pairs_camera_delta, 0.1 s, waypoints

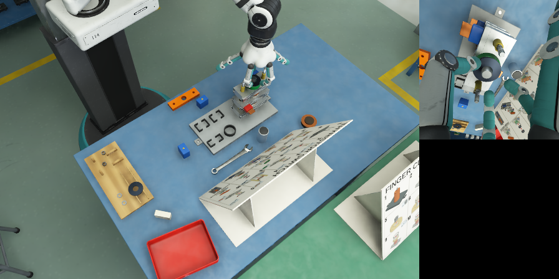R 146 -205 1060, 2 49 87, 11 86 -49, 49, tips 0 -33 146, 109 -35 133, 19 26 146, -19 27 146, -113 -37 129. Base. Camera 1025, 0 -49 -87

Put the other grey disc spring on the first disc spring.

position x=-23 y=-5 z=-47 rotation rx=+0.3 ry=-0.2 rz=-0.5 grip=+1 thumb thumb_x=+0 thumb_y=+0 thumb_z=+0 index index_x=+3 index_y=-1 index_z=-3 middle middle_x=-1 middle_y=+0 middle_z=+0 ring ring_x=+0 ring_y=+0 ring_z=+1 little little_x=-1 little_y=+0 little_z=+0 | base forward=-1 left=+0 turn_left=+0.0
